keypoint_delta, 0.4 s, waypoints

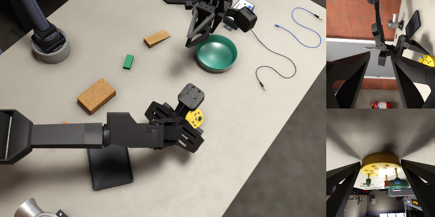R 91 787 334, 39 79 48, -77 -1 64, 66. L 93 625 477, -48 0 -88, 0 100 0, 34. Camera 807, 4 90 43, 100 -4 0

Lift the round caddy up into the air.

R502500501 L500499499501501501501501501
